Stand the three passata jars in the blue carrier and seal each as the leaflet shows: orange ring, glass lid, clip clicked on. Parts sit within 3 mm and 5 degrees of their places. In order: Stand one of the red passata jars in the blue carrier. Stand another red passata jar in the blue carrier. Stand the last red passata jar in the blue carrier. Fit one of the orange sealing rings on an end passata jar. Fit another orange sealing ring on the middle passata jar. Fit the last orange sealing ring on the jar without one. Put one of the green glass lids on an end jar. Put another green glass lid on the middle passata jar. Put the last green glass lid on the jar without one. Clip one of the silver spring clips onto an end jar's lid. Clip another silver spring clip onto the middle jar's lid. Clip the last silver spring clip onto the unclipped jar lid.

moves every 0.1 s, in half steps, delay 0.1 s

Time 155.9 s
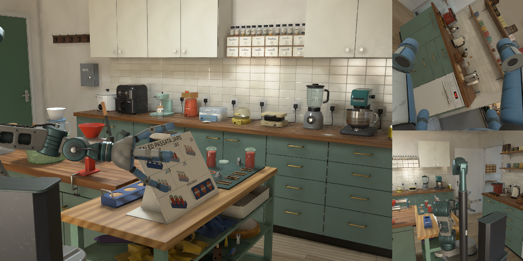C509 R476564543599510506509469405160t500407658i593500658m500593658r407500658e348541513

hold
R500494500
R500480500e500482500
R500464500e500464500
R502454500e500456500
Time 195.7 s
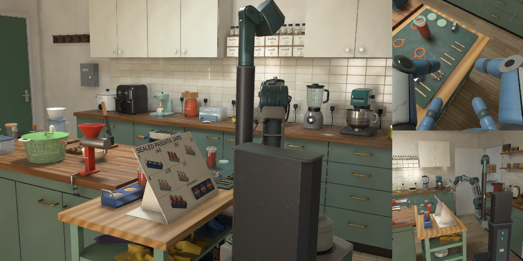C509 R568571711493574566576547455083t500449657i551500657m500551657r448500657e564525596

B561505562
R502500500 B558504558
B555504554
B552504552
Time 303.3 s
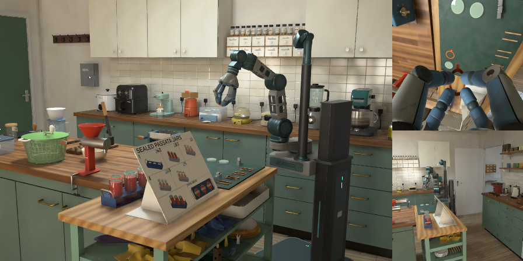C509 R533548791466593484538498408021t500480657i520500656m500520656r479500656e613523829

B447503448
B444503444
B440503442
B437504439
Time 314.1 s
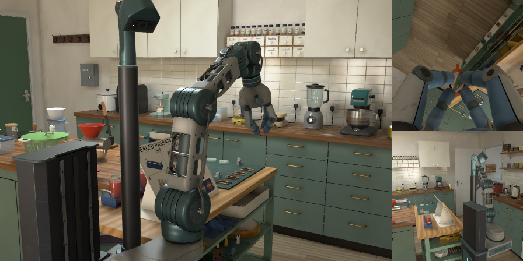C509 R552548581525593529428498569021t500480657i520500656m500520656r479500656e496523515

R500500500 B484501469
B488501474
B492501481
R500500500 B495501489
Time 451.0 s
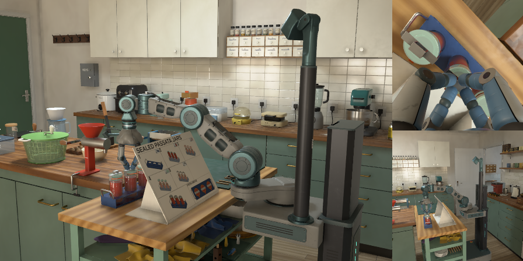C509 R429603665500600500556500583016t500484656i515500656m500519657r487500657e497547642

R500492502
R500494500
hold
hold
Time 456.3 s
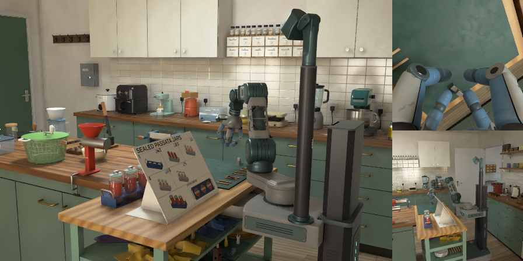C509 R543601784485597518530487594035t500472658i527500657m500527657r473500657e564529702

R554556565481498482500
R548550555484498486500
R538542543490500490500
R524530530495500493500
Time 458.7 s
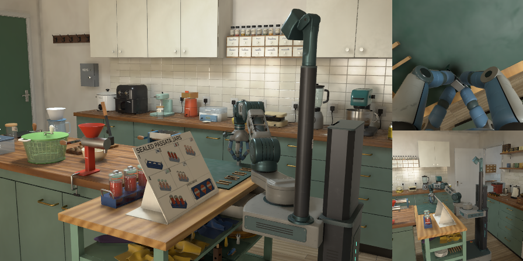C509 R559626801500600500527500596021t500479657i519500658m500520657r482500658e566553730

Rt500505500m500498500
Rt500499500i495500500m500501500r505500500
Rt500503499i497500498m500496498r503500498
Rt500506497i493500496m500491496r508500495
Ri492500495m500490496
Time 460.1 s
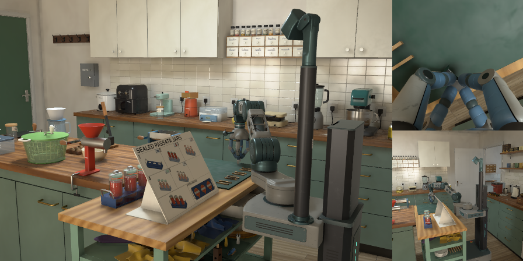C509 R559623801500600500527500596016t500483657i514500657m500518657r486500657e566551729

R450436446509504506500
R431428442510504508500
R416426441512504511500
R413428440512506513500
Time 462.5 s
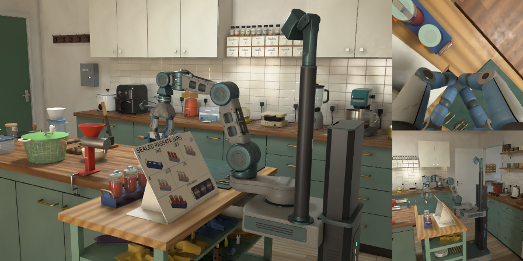C509 R457580700490599505553500585016t500483657i514500657m500518657r486500657e526527662

R439558430494502489500e435530478
R452554449495502493500e453526490
R467540471e470518496
R479528483500500500500e482510498
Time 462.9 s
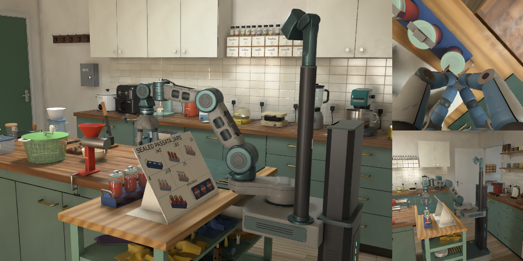C509 R444592685500600501556500583016t500483657i514500657m500518657r486500657e511533657

R490514492500500500500
hold
hold
hold
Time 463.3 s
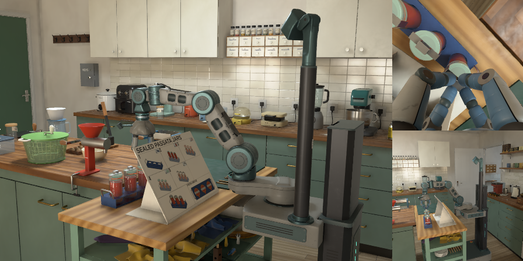C509 R441596682500600500556500583016t500483657i514500657m500518657r486500657e508535657

R502506500
R502512500
R502520500
R502524500
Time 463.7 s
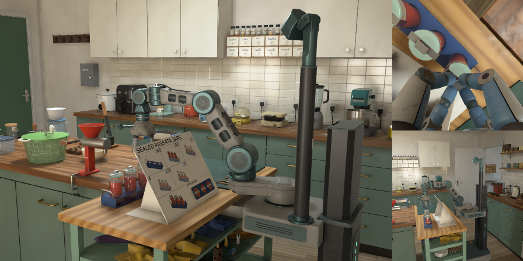C509 R441597682500600500556500583016t500483657i514500657m500518657r486500657e509534657

R500520500
R500514500
hold
hold
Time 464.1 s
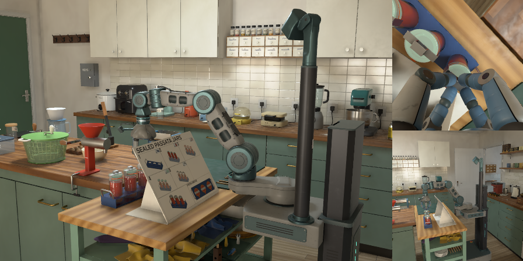C509 R441600682500600500556500583016t500484657i514500657m500519658r486500657e509534657

hold
hold
R500506500
R500514500
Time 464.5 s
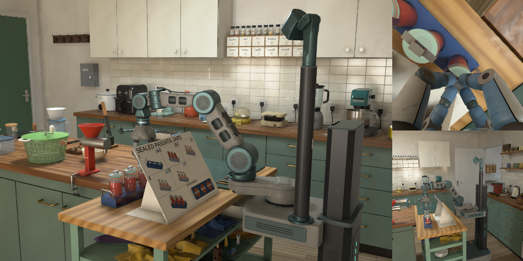C509 R441602683500600500556500583016t500483657i514500657m500519657r486500657e509534657

R500516500
R500522500
R500524500
R500524500
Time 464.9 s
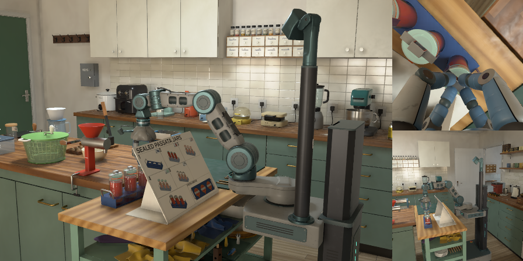C509 R441602682499600501556500583016t500483657i514500657m500519657r486500657e509534656

hold
hold
R500514500t500507497i489500494m500487495r512500494
R500504500t500508496i487500493m500485494r513500493
R500496500t500509496
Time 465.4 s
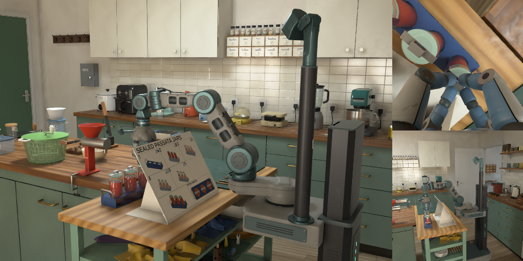C509 R441602682500600500556500583016t500483657i514500657m500519657r486500657e509534656

R500492500r514500493
R500492500
R500492500
hold
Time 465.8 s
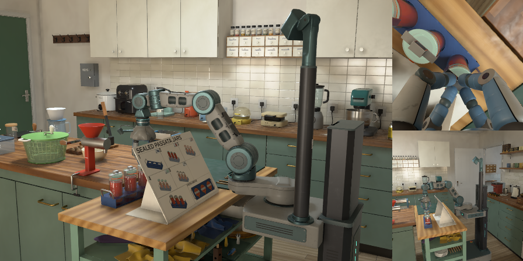C509 R441602682500600500556500583016t500483657i514500657m500518657r486500657e509534656

hold
hold
R500502500
R500506500t500507497i491500495m500489495r510500495
R502504500t500502499i497500498m500496498r503500498
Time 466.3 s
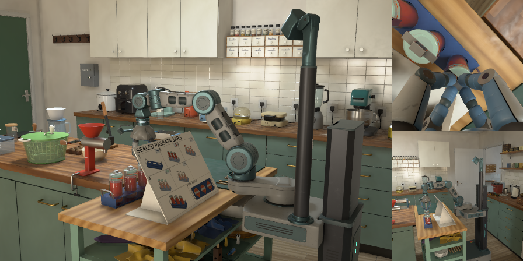C509 R441602682500600500556500583016t500483657i514500657m500518657r486500657e509534656

Rt500499500i501500500m500501500r499500500
Rt500497500i503500500m500503500r497500500
Rt500495500i505500500m500505500r495500500
Rt500494500i508500500m500506500r491500500
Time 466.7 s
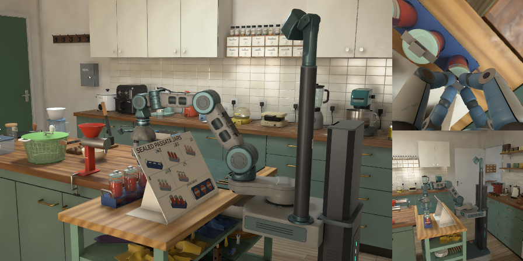C509 R441602682500600500556500583019t500481657i516500657m500520658r484500658e509534656

Rt500495500m500503500r493500500
Rt500498500
Rm500499500
Rt500501500
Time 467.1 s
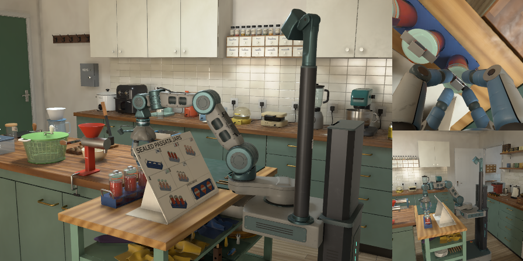C509 R441602682500600500556500583029t500476657i523500657m500524658r477500658e509534656

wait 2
R500492502502500502500
R503482507503500505500t500494500i506500500m500506500r494500500
R507470516508500512500t500484500i516500500m500516500r484500500
R511456525512500519500
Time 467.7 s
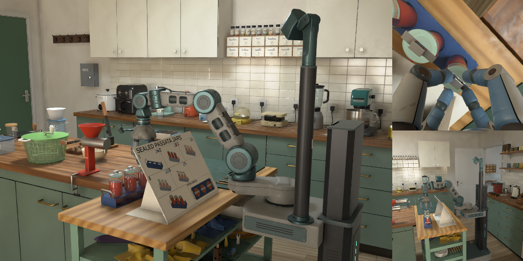C509 R442600683498600501556500583029t500475657i525500657m500524658r475500658e510533656

R518436530515500526500
R524420532517500528500
R530404523515500526500
R535396509512500521500
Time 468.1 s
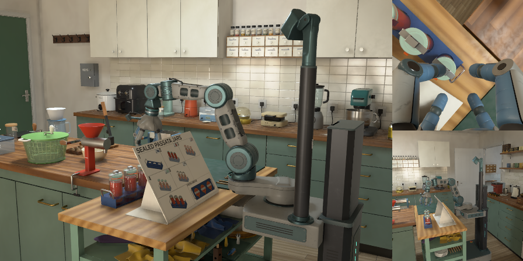C509 R445588689481597512556501583059t500461657i539500657m500539658r461500658e523526652

R541392499509500516500
R545394491507500516500
R547408490508500520500
R547428492508500528500
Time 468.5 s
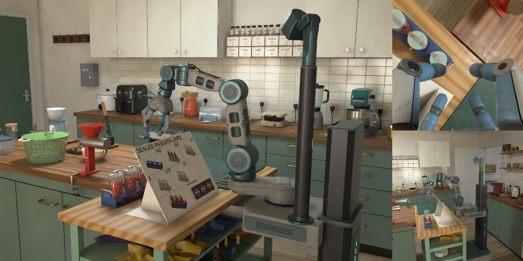C509 R451567690468593518555502583060t500461657i540500657m500539658r460500658e537523647

R542452497509498533500
R535474501508498530500
R522490501505498524500
R514496501503498515500
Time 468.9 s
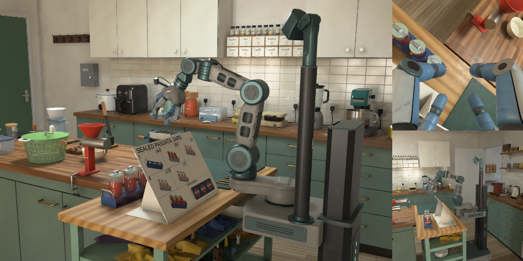C509 R461553689447581525553509584060t500460657i540500657m500539658r460500658e557523644

R507498504502500509500
hold
hold
hold
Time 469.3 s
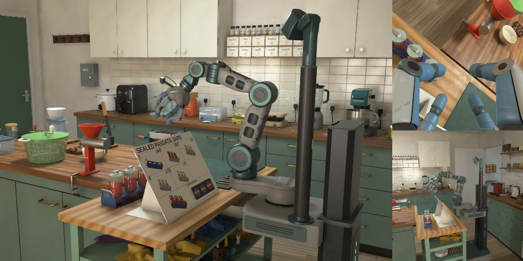C509 R463552689441576526552511584060t500460657i540500657m500539658r460500658e563525643

hold
hold
hold
hold
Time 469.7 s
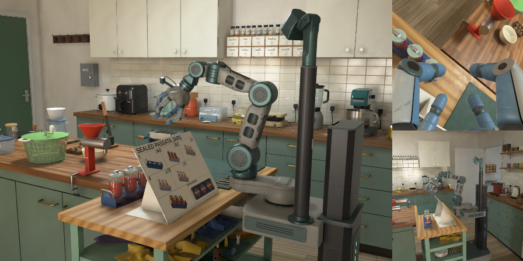C509 R463552689441576526552511584060t500460657i540500657m500539658r460500658e563525643

hold
hold
hold
hold
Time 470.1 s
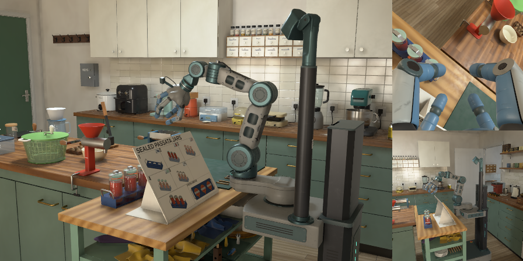C509 R463552689441576526552511584060t500460657i540500657m500539658r460500658e563525643

done
